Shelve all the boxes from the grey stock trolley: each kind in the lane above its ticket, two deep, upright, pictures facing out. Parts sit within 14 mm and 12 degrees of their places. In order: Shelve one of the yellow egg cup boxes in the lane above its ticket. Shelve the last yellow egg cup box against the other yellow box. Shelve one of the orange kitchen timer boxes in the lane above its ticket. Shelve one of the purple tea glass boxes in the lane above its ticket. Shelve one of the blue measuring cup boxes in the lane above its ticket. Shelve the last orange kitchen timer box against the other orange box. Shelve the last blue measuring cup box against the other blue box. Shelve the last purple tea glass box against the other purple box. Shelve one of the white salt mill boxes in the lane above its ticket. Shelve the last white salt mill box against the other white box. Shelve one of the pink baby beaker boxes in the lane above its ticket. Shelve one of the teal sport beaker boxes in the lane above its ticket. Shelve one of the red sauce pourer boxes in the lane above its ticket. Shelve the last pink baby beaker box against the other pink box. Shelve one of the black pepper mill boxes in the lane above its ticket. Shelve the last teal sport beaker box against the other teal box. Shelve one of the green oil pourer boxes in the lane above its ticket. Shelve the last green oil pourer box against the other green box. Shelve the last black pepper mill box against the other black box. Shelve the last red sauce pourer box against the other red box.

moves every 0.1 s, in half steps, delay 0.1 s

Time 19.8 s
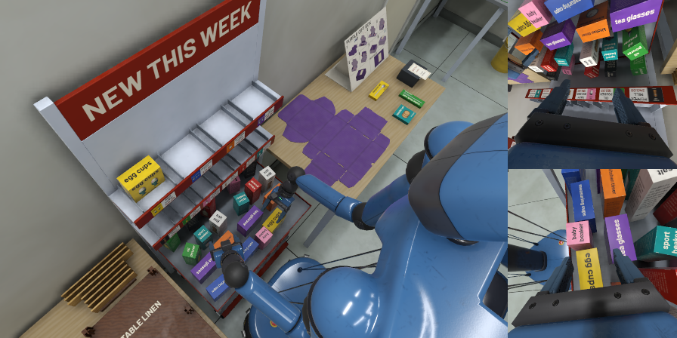C561 R542834374463581455423500563074e615756348 L491789332479574563405500469079e568753248

R531528509
R514512503
hold
hold
hold
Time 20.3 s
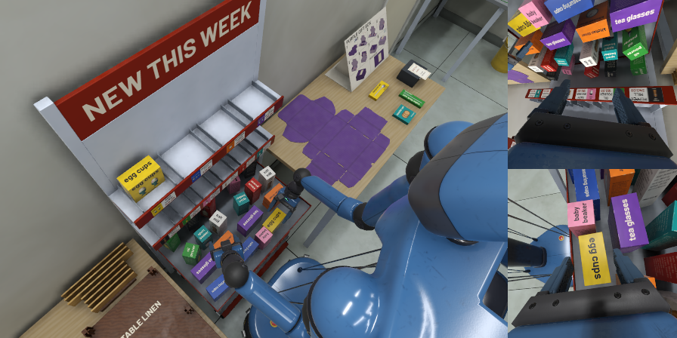C561 R548839376463582455423500563074e616756348 L491789332479574563405500469079e568753248

hold
R498516498
R493534493
R489546489
R487550487
R491542489
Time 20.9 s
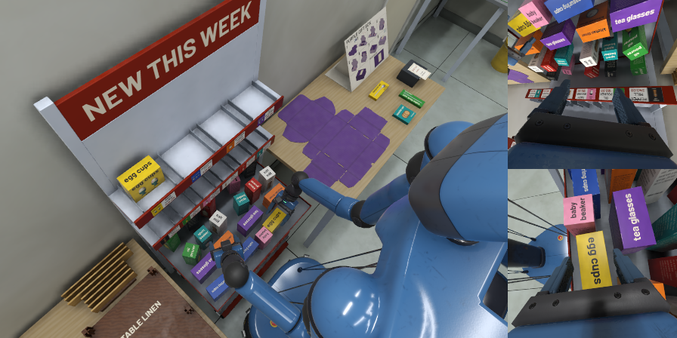C561 R547846375464582455423500563074e614756350 L491789332479574563405500469079e568753248

R493532493
R495522493
R496514496500500500483
hold
R500502500
